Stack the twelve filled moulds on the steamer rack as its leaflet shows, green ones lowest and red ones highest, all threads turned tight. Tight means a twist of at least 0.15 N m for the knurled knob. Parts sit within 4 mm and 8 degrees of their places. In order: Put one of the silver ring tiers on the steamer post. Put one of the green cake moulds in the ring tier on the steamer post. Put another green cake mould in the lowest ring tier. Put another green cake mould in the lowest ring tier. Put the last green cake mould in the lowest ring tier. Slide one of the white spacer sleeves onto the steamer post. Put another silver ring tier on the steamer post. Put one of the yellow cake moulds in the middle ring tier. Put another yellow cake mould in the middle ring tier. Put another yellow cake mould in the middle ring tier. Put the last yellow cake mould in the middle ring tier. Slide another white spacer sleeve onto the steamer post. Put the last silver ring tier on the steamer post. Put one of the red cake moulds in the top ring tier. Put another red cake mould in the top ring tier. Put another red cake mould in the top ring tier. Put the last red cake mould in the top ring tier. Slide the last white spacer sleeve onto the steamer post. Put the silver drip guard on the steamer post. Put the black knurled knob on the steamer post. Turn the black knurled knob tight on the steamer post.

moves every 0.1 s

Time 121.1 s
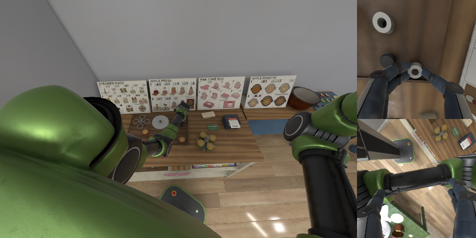C555 R574553252500600500555500583126t500425646i512574647m488574647e597578290 L512718408499600500507500600021t500518645i512481646m488480647e477647312 E533554

L515466479500502500500
L526465466500504500500
L534469456500505500500
L538473450500506500500
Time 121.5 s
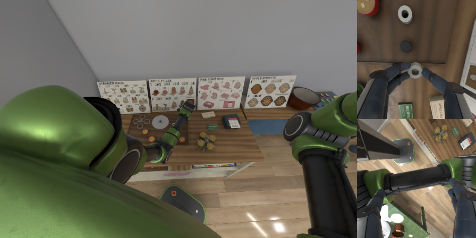C555 R574553252500600500555500583126t500425646i512574647m488574647e597578290 L518709399500600500510500599021t500519645i512481646m488481646e477651304 E533554

L540475448500507500500
L541475447499507500500
L541476446499508500500
L541476446499508500500
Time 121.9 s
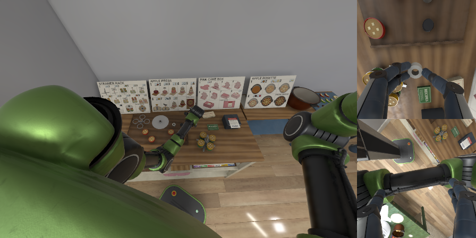C555 R574553252500600500555500583126t500425646i512574647m488574647e597578291 L533700380499600501519500598021t500519645i512481646m488481646e477654295 E533554

L541476447499508500500
L540476447499508500500
L540477447499509500500
L539479449499509500500
